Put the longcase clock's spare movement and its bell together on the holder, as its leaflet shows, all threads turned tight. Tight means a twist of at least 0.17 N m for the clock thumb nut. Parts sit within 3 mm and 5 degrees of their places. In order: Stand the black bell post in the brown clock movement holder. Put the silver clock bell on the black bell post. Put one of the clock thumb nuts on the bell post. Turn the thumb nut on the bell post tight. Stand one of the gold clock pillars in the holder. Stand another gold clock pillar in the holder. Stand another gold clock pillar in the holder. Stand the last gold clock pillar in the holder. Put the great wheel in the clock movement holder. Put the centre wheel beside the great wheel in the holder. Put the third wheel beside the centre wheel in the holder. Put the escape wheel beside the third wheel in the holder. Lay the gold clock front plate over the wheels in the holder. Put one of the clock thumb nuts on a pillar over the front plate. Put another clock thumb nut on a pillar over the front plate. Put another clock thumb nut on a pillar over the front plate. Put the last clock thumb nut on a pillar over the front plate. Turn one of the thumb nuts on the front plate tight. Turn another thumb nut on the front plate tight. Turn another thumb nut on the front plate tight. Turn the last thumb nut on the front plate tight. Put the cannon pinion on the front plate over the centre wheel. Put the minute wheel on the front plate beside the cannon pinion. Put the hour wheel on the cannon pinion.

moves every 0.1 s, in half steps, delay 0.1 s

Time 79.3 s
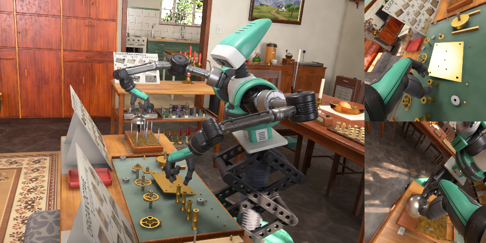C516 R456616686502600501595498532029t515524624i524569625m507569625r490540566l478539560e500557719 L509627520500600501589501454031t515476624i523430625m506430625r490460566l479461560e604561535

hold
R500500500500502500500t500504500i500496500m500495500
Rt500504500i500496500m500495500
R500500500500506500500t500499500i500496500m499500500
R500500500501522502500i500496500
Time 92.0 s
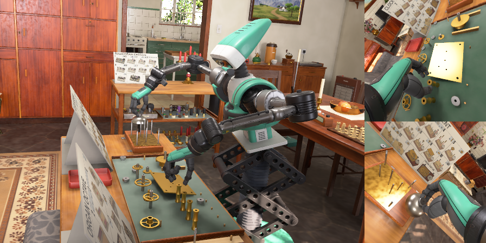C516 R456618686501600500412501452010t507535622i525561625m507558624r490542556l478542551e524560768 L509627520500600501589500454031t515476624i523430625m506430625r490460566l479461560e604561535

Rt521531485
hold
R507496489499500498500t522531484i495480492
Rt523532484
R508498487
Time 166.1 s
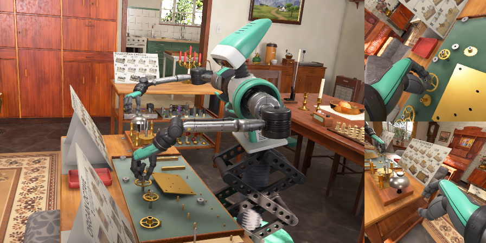C516 R445625717513585449437468429036t515521624i524572625m507572626r490541566l479540559e531578776 L477633535500600500598500482003t515464624i524447626m507446625r490460565l479460559e584574531

L500472500i499505498m499505498r500500497
L501466502t501494498l500499498
L501460502
L500456500i499503499r500499498l500499498
L500458500
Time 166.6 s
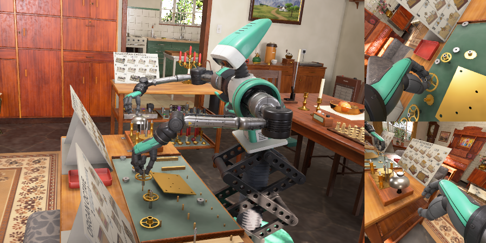C516 R445625717513585449437468429036t515521624i524572625m507572626r490541566l479540559e531578776 L478626535500600500598500482001t515464624i524448625m506447625r490460561l478460555e585574531

L500464500
L500478500502500499500
hold
hold
hold
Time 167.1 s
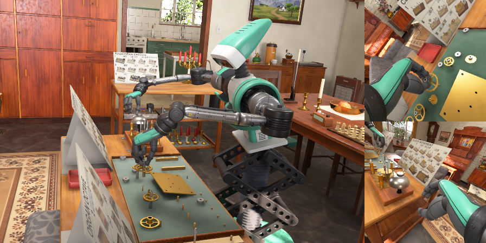C516 R445625717513585449437468429036t515521624i524572625m507572626r490541566l479540559e531578776 L477619535500600501598500482001t516464624i524447626m506447625r490459559l478459554e585573531

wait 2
L504498499
L504498501500498500500
L506496500
L506494500500496500500t499494499i499504499m500503499
L508494499
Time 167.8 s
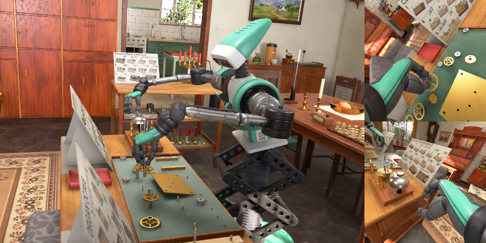C516 R445625717513585449437468429036t515521624i524572625m507572626r490541566l479540559e531578776 L478618535500600501599500483001t515464624i524447626m506447625r490459559l478459554e586574531

L509496501500496500500
L508496504500496500500
L508494506500496500500
L508494510500496500500e507514502
L506496513500496500500e507512502
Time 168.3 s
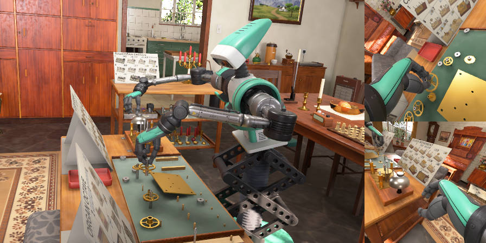C516 R445625717513585449437468429036t515521624i524572625m507572626r490541566l479540559e531578776 L480617536500600501599500486001t514464625i524448626m506446626r490459559l478459554e587576531

L505496515500496500500e504510501
L502492520e503502501
L502494525500498500500e500500500
L497492535e496494501
L492490545t501493498e489482499
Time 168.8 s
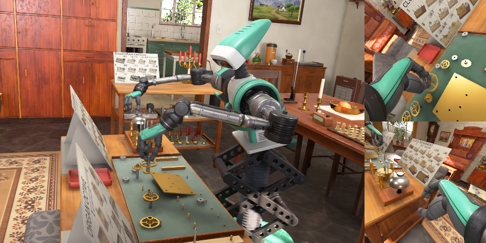C516 R445625717513585449437468429036t515521624i524572625m507572626r490541566l479540559e531578776 L481616541500600501599500489001t514464625i524448626m506446626r490459559l478459554e588578531

L490488545e487476500
L493488536500502500500e487478500
L493490530e487480500
L493488530500502500500
L490486535500504500500
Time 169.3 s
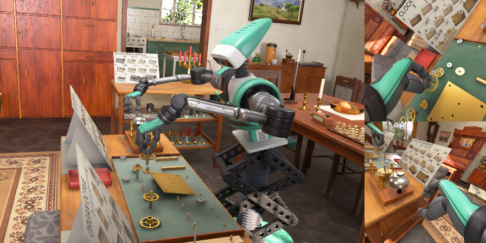C516 R445625717513585449437468430036t515521624i524572625m507572626r490541566l479540559e531577775 L479614551500600501599500488001t515463625i524448626m506446626r490459559l478459554e585573531

L490484539500504500500
L490482539500504500500
L492482539501504502500
L493480536501504502500
L492480532500504500500
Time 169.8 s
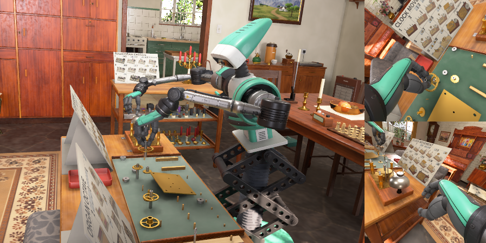C516 R445625717513585449437468429036t515521624i524572625m507572626r490541566l479540559e531577775 L476609562500600500599500484001t515463625i524448626m506446626r490459559l478459554e580566531

L493482530
L494486525500502500500
L497486522
L497488518500502500500
L498490513
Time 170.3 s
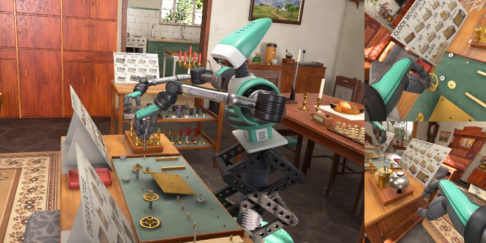C516 R445625717513585449437468429036t515521624i524572625m507572626r490541566l479540559e531577775 L474606567500600500599500483001t515463625i524448626m506446626r490459559l478459554e577562532

L499494509500502500500
L499496504
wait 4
L502498499
hold
L501498497
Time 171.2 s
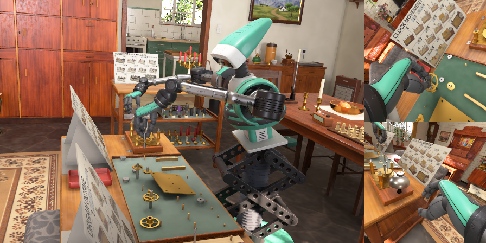C516 R445625717513585449437468429036t515521624i524572625m507572626r490541566l479540559e531577775 L474605569500600500598500482001t515463625i524448626m506446626r490459559l478459554e576561532

hold
hold
hold
L501500502
Le501482504
Le502466508
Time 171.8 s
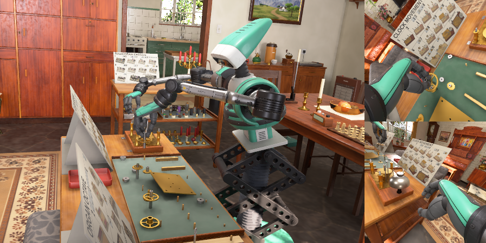C516 R445625717513585449437468429036t515521624i524572625m507572626r490541566l479540559e531577775 L474605569501600500598499482001t515463625i524448626m506446626r490459559l478459554e577560533

Le503460510
L501498502e504458511
Le502454514
L501498502500502500500e502448518
Le501442523
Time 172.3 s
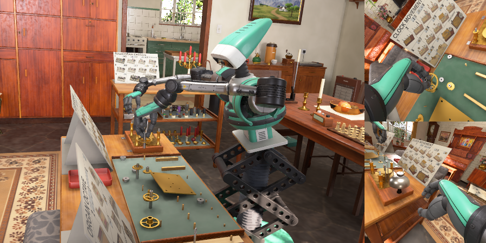C516 R445625717513585449437468429036t515521624i524572625m507572626r490541566l479540559e531577775 L474605569500600500598500482001t515463625i524448626m506446626r490459559l478459554e577551535

Le500444525
L509500501500506500500
L518502503500514500500e515508495
L531504505500524500500
L542506505500532500500
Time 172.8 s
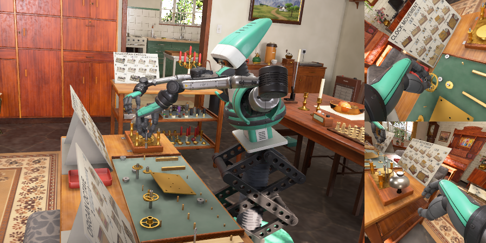C516 R445625717513585449437468429036t515521624i524572625m507572626r490541566l479540559e531577775 L477605569500600500597500475001t515463625i524448626m506446626r490459559l478459554e579543538

L549506507500538500500
L549506507500540500500
L549506507499540498500e527576481
L549508509499540498500e522560489
L550508511499540498500e525516498
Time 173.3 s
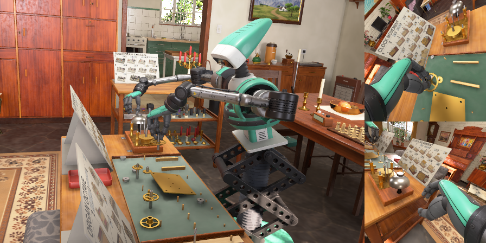C516 R445625717513585449437468429036t515521624i524572625m507572626r490541566l479540559e531577775 L489607571500600500583500444001t515463625i524448626m506446626r490459559l478459554e587561532

L552506510499540498500
L551506508499540498500
L547506510500540500500t502493498m500504498
L540506512500540500500
L529502518499538498500
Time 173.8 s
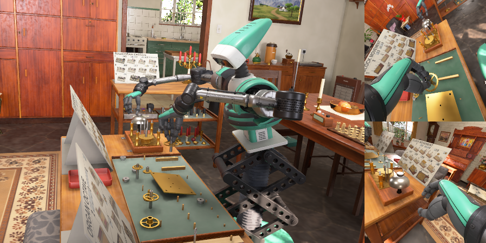C516 R445625717513585449437468429036t515521624i524572625m507572626r490541566l479540559e531577776 L501609574499600500558500419001t515463625i524447626m506446626r490459559l478459554e593560533

L515498539499518498500
L500494559500494500500
L487490570502482499500
L475488565502478499500e438626491
L469490559502476499500e418642506
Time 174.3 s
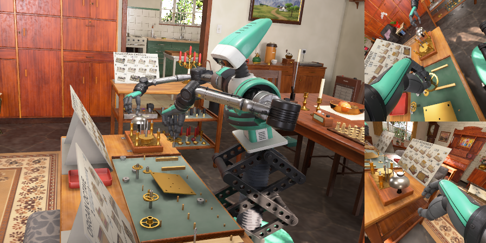C516 R445625717513585449437468430036t515521624i524572625m507572626r490541566l479540559e531577776 L501608589500600500556500417001t516463625i524447626m506447626r490459559l478459554e585576531

L459486568500472500500
L455480586500470500500
L451480600500466500500
L448480603501466502500
L448480603499466503500
